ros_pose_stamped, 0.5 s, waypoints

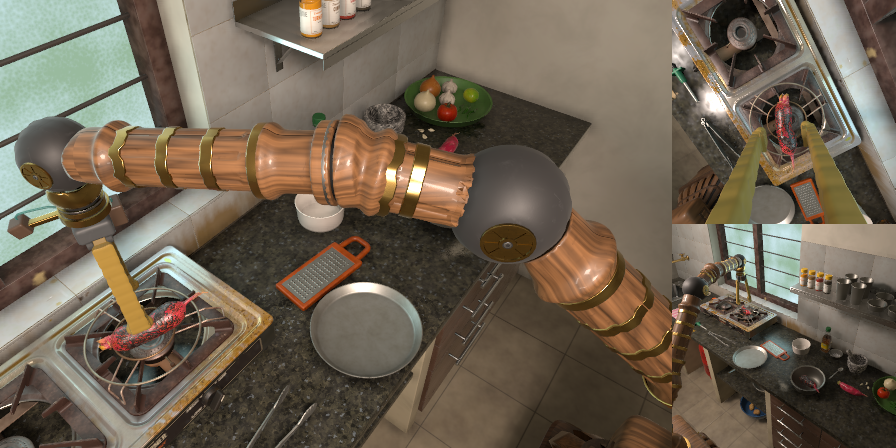R 993 463 238, 0 0 -100, 93 -37 0, 70. Camera 394 653 947, 44 -56 -71, -79 -62 0
pose: {position: {x: 0.9930, y: 0.4635, z: 0.2377}, orientation: {x: 0.826, y: 0.563, z: -0.001, w: 0.002}}
gripper: {position: 0.0704}

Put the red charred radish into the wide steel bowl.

pose: {position: {x: 0.9900, y: 0.4586, z: 0.1751}, orientation: {x: 0.826, y: 0.563, z: -0.001, w: 0.002}}
gripper: {position: 0.0734}
